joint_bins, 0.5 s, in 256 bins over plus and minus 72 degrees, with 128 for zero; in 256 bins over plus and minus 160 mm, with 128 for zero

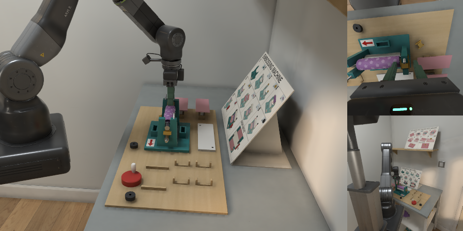R joints -17 43 91 -1 45 41, 548 73 124, 2 -1 -100, 41 91 0, 44. Torso joints 504. Base. Camera 153 -971 600, 33 84 -44, 94 -35 3

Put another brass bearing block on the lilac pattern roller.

127 123 126 128 135 117 107 128 128 128 128
